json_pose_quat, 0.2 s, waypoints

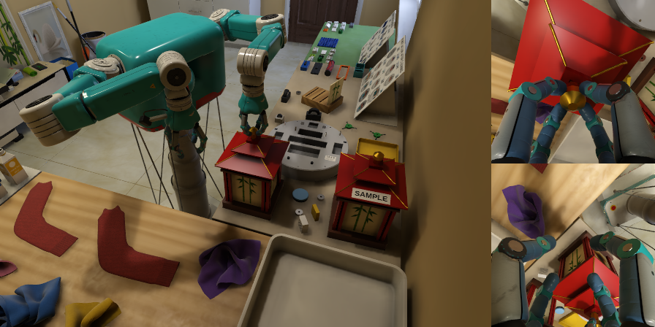R 416 -283 342, 0 0 -100, -31 95 0, 52, tips 0 -33 123, 33 0 123, 0 33 123, -33 0 123. L 468 -69 298, 0 0 -100, 2 100 0, 24, tips 0 18 123, 19 0 123, 0 -19 123, -18 0 123. Base. Camera 967 -697 872, -49 57 -66, 78 63 -2
{"right": {"position": [0.416, -0.283, 0.342], "rotation": [0.002, -0.154, 0.988, -0.001], "gripper": 0.052, "thumb": [0.000, -0.033, 0.123], "index": [0.033, 0.000, 0.123], "middle": [0.000, 0.033, 0.123], "ring": [-0.033, 0.000, 0.123]}, "left": {"position": [0.468, -0.069, 0.298], "rotation": [0.001, 0.010, 1.000, 0.000], "gripper": 0.024, "thumb": [0.000, 0.018, 0.123], "index": [0.019, 0.000, 0.123], "middle": [0.000, -0.019, 0.123], "ring": [-0.018, 0.000, 0.123]}, "base": [0.000, 0.000, 0.000]}

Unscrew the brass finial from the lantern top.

{"right": {"position": [0.417, -0.283, 0.343], "rotation": [0.003, -0.154, 0.988, -0.001], "gripper": 0.053, "thumb": [0.000, -0.033, 0.124]}, "left": {"position": [0.468, -0.068, 0.297], "rotation": [0.002, 0.239, 0.971, 0.001], "gripper": 0.027, "thumb": [0.000, 0.021, 0.123], "index": [0.021, 0.000, 0.123], "middle": [0.000, -0.021, 0.123], "ring": [-0.021, 0.000, 0.123]}, "base": [0.000, 0.000, 0.001]}
